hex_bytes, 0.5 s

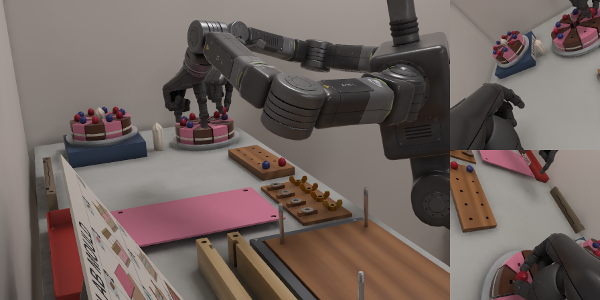R -30 375 1734, 0 100 0, -53 0 -85, 4, tips 15 35 124, 16 62 125, 6 45 63, -10 42 56, -22 41 51. L -103 324 1395, 0 100 0, 67 0 -74, 53, tips 15 -1 124, 15 -93 125, 6 -44 74, -10 -40 66, -21 -39 59. Base. Camera 1337, -2 28 96, 100 7 0

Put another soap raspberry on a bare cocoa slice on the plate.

8037F68B9800800800FFF800800800800800800800800800800800800800800800800800800800800800733800800800800800800800800800800800800800800800800800800
